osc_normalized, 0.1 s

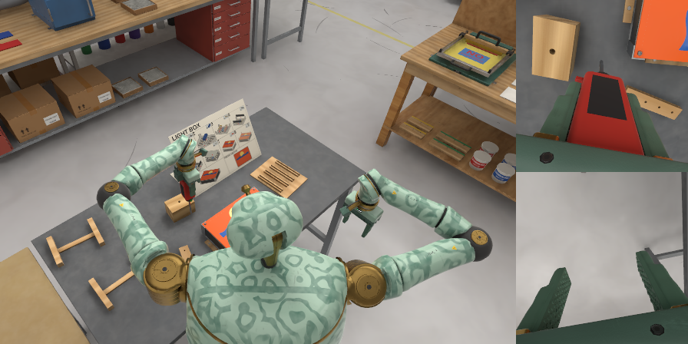R 320 -312 310, -1 1 -100, 72 69 0, 66. L 528 265 231, -2 0 -100, -81 -59 1, 42. Base. Camera -375 68 1305, 68 -4 -73, -1 -100 5

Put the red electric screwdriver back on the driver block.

[0.000, 0.000, 0.000, 0.000, 0.000, 0.000, -0.21, 0.095, 0.106, -0.001, -0.001, -0.003, 0.014, 0.42, 0.000, 0.000, 0.000]
